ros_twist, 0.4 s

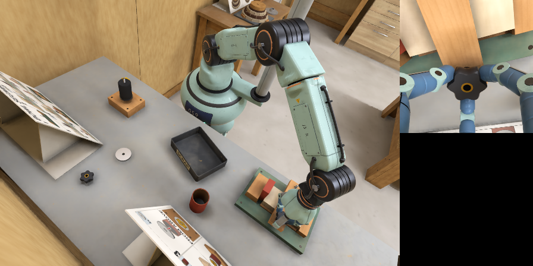R 368 480 936, 0 1 -100, 77 63 0, 31, tips 0 -23 146, 20 12 146, -20 13 146. Base. Camera 757 289 1609, -59 -22 -77, -51 85 16

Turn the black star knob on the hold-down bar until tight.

twist: {linear: {x: 0.000, y: 0.001, z: -0.001}, angular: {x: -0.01, y: 0.00, z: -2.12}}
gripper: {position: 0.016}
thumb: {thumb_x: 0.000, thumb_y: 0.000, thumb_z: 0.000}
index: {index_x: 0.000, index_y: 0.000, index_z: 0.000}
middle: {middle_x: 0.000, middle_y: 0.000, middle_z: 0.000}
cmd_vel: {linear: {x: 0.000, y: 0.000}, angular: {z: 0.000}}
